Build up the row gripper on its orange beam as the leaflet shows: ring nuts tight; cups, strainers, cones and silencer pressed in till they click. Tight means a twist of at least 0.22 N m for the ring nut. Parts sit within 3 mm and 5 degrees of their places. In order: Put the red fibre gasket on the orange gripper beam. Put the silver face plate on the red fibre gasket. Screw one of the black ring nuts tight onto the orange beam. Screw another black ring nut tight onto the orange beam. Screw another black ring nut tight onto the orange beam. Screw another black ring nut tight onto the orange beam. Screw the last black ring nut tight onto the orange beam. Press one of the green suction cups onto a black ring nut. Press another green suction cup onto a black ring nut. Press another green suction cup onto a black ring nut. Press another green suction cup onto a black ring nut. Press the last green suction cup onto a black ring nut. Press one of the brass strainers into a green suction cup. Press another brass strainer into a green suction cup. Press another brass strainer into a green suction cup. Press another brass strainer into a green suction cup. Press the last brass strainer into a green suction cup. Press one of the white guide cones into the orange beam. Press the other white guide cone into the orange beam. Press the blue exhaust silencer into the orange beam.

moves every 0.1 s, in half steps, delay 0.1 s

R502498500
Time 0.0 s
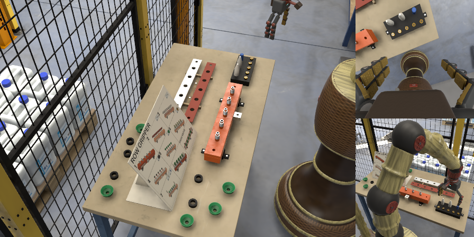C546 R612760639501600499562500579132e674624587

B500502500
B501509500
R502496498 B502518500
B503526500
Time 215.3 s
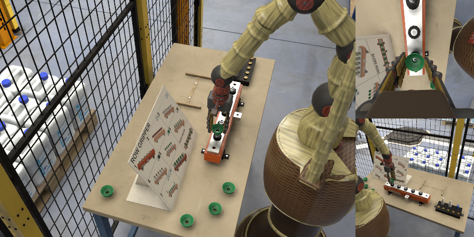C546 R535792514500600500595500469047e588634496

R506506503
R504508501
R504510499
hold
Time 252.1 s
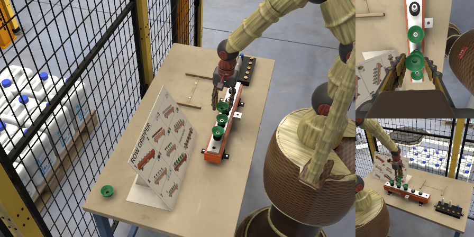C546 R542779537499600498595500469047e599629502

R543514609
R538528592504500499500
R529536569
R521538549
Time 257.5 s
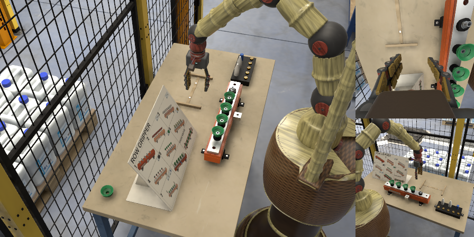C546 R513789576501600500595499469071e574646527

R396510524
R388510523
R382512520
R380514507
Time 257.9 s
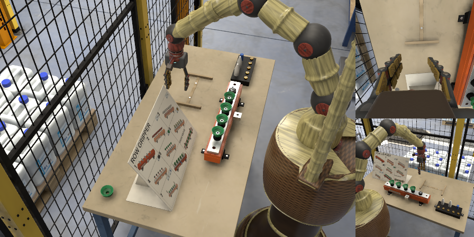C546 R490792581501600499595499469071e560657531

R384514494
R391514473
R404514450
R417514428
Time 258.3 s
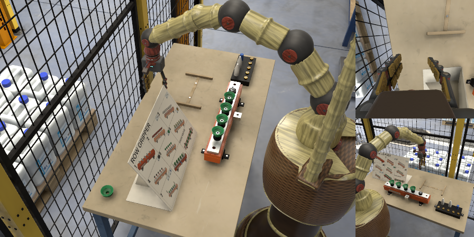C546 R465796578502600500595498469071e546672532

R430512407
R442512393
R452512384
R460514379
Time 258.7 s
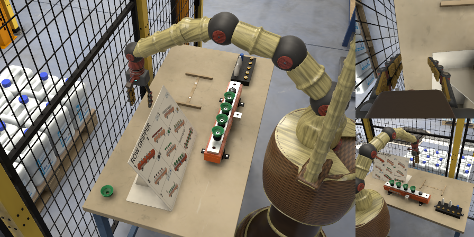C546 R450799558501600500595499469071e537678523

R465512376
R465512376
R463512376
R463512378
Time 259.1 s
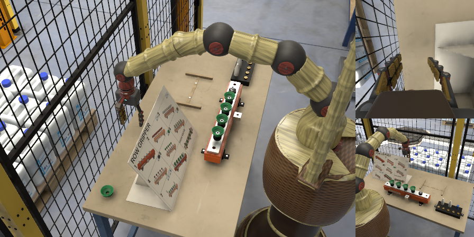C546 R442803532501600501595500469071e532680510

R463510378
R465512376
R465510376
R467512376
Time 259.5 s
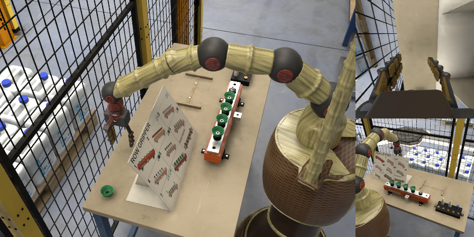C546 R434806506501600501595500469071e526684497

R465512376498500502500
R464512380
R469510389
R473506405
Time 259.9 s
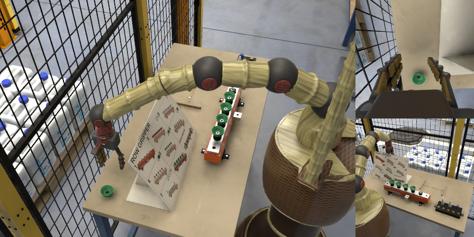C546 R426810480501600501595500469071e522693483

R481504423
R486502443
R491500460
R497498479
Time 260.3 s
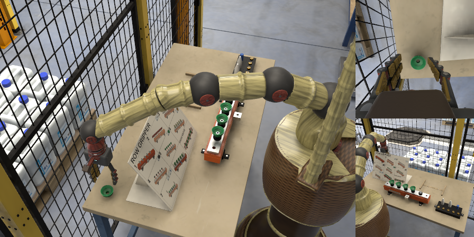C546 R421811465501600501595500469071e519701474

R501498492
hold
hold
hold
hold
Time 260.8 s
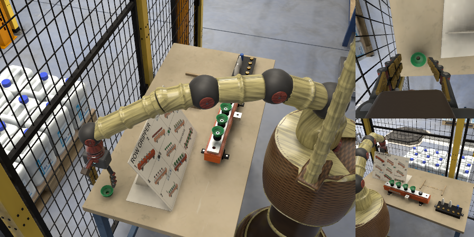C546 R420812463500600500595500469071e519703473

hold
R506494499
hold
R506494501
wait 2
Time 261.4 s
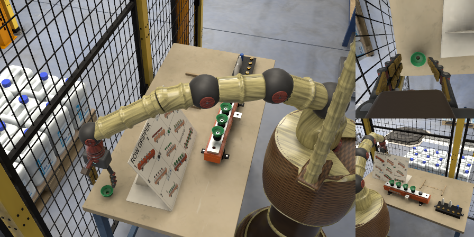C546 R420812463500600500595500469071e519702473

R509508493
R512522486
R514536484
R510540489
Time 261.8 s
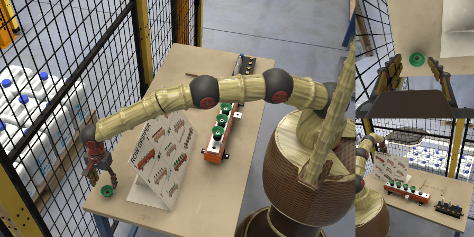C546 R421813462500600500595500469071e519703472

R509534495
R506522499
R504508501
hold
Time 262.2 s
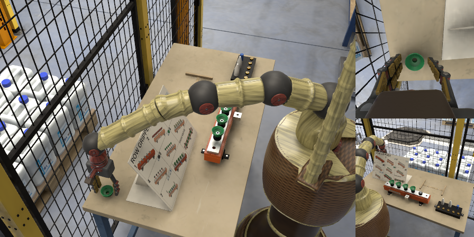C546 R422822460500600500595500469071e518707471

hold
R504494501500500500467
hold
R504496501
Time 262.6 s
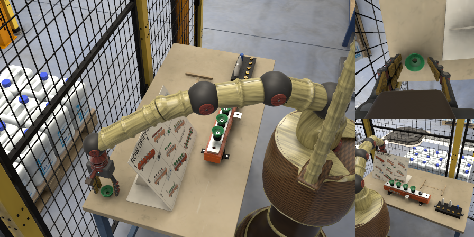C546 R422822460500600500595500469071e518708471

hold
hold
hold
hold
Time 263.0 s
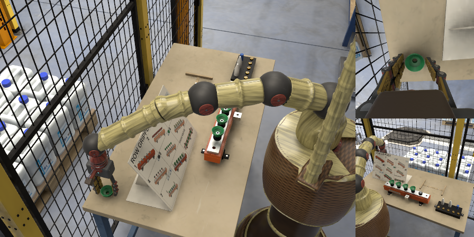C546 R422823460501600500595500469055e518708471

hold
hold
hold
hold
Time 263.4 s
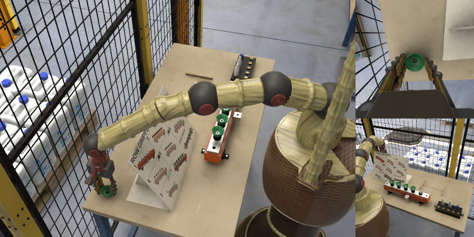C546 R422823460501600500595500469048e518708471

hold
R506480503
R509464511
R515458538
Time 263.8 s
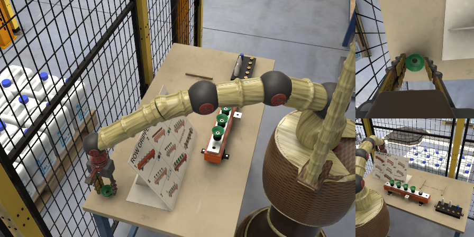C546 R422821461500600500595500469047e518707471

R526470570
R531478593
R530480599500500500500
R532480599
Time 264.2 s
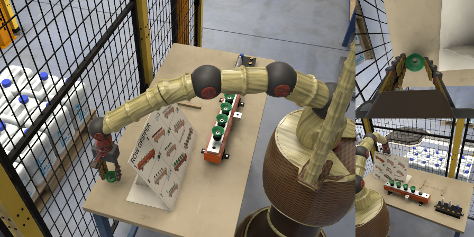C546 R427815476500600500595500469047e521697478

R533482598
R533482598
R532480599
R534480600
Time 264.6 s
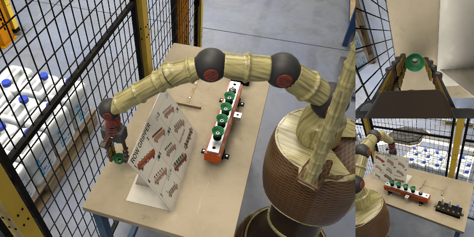C546 R433812496500600500595500469047e524689489

R534480602
R536480606
R536480614
R540480621
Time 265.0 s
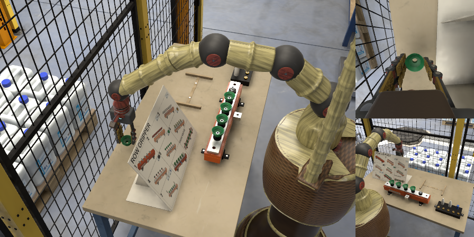C546 R439809518500600500595500469047e528683500

R541476627
R541476627
R541476627
R543476627
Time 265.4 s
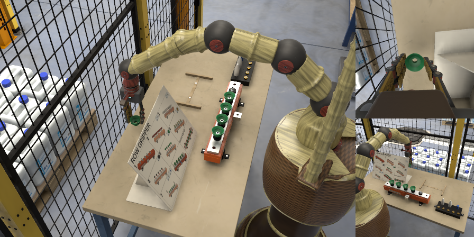C546 R447805545500600499595500469047e533680514

R547476624
R556476617
R566476608
R580474594
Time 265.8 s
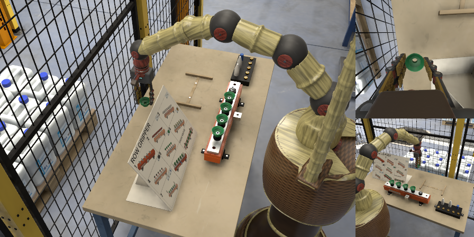C546 R457801570500600499595500469047e539678527

R594476578
R609474556
R620476537502500498500
R628476520
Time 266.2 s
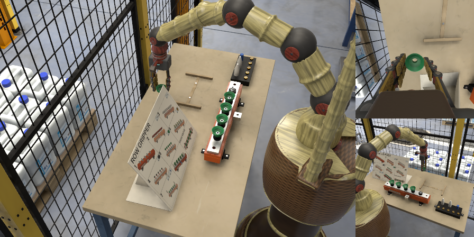C546 R477797585499600500595501469047e550670535

R632478508
R635478501
R635478499
R636478497
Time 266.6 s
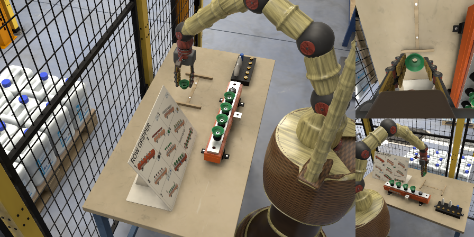C546 R505792587499600501595501469047e565656534

R634480495
R634480495
R634482495
R624488495
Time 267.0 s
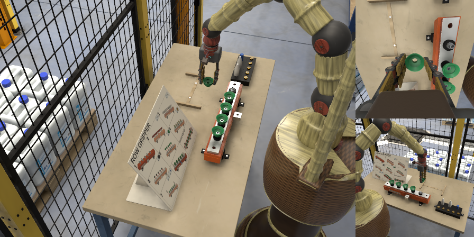C546 R529789586499600500595501469047e581645531

R610496495
R589502496
R569504498
R545506498
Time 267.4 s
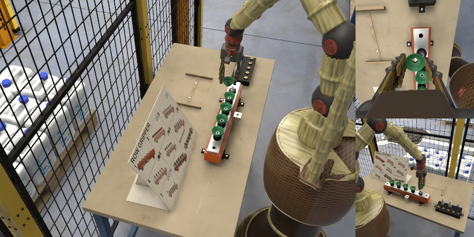C546 R554788585499600500595501469047e594639529

R527508498
R510504497
hold
hold
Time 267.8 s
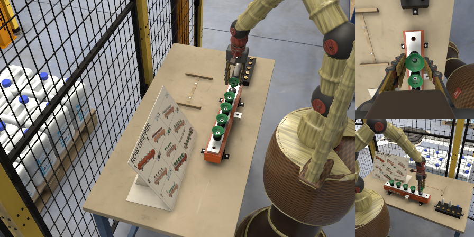C546 R559790585500600500595500469047e596639529

hold
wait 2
R501498496
R499500496
hold
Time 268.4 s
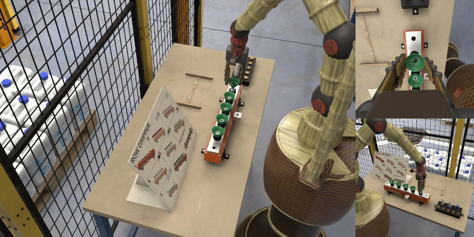C546 R559790585500600500595500469047e596639529

hold
hold
R502504500
R502512500
R500516498
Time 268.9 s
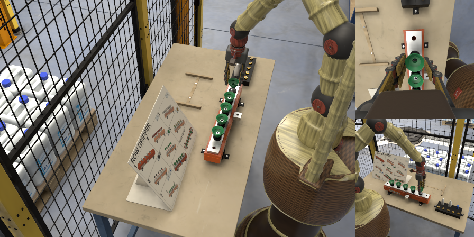C546 R558790585500600500595500469047e596639530

R500512498
R500508498
hold
hold
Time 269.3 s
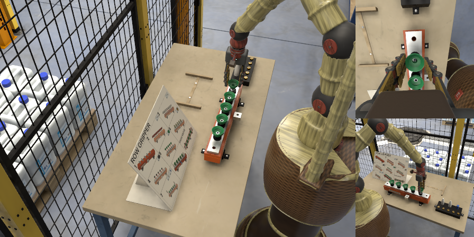C546 R558792585500600500595500469047e595641531

R502504498
R502498498
R501498496
R499498496
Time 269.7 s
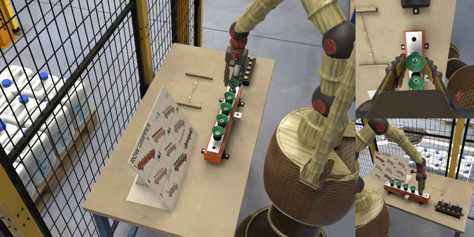C546 R558792586500600500595500469047e595641531

R499498494
R501500492
hold
R505500495
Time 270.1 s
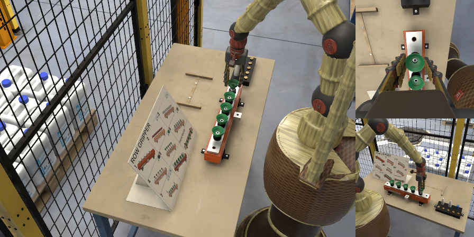C546 R558792586500600500595500469047e595640531

R503500496
R502500498
R500502498
R498502498
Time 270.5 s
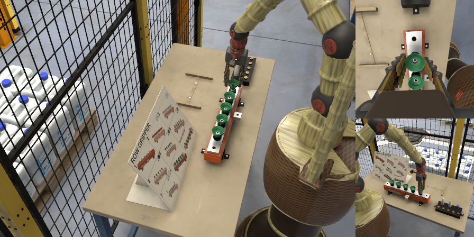C546 R558792586500600500595500469047e595640531

R499502496
R501502494
R501504494
R503508496
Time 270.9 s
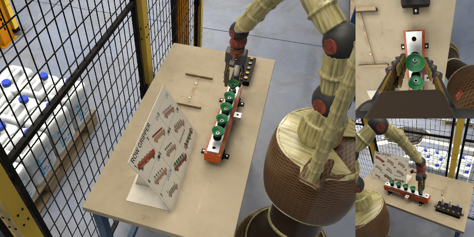C546 R558792585500600500595500469047e595641531

hold
hold
hold
hold
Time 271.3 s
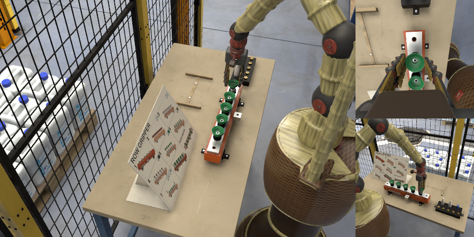C546 R558793586500600500595500469047e595641531

R503502496
R503498496
R501498496
R499498496
R499498494
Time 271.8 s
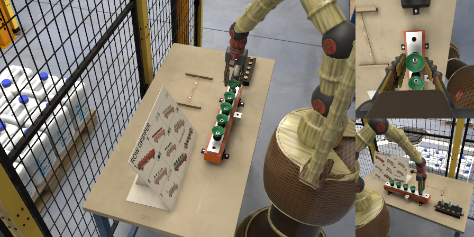C546 R558793586500600500595500469047e595641531

R501498492
R503498494
R505498497
R504498499
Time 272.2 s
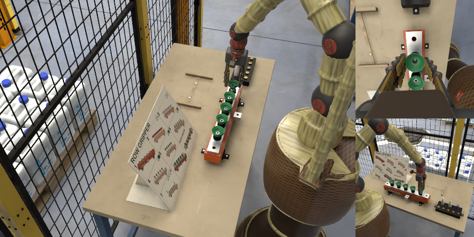C546 R558793585500600500595500469047e595640531

R502496500
R500496500
R498498498
R499498496
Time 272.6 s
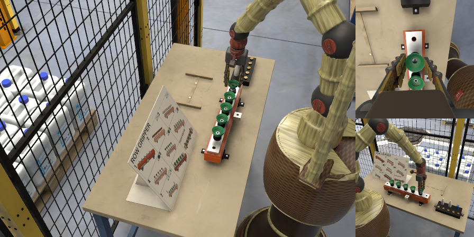C546 R558793586500600500595500469047e595641531

R501498494
R503496494
R505498497
R504498499
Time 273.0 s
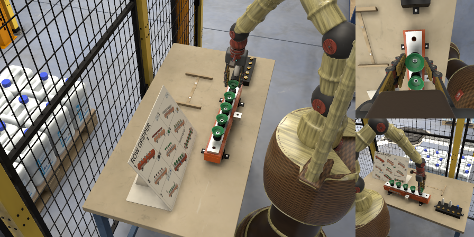C546 R558793585500600500595500469047e595641531

R502498500
R500500498
R500502498
hold
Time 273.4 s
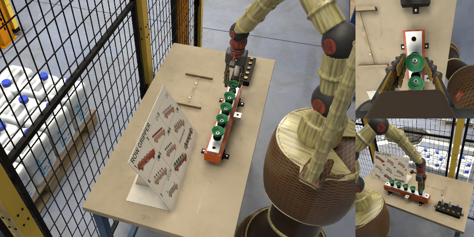C546 R558793585500600500595500469047e595641531

hold
hold
R500504498
R500510498
R502512498
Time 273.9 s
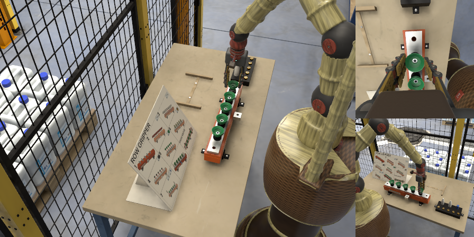C546 R558794585500600500595500469047e594641532

R502514498
R502518498
R502520498
R502520498
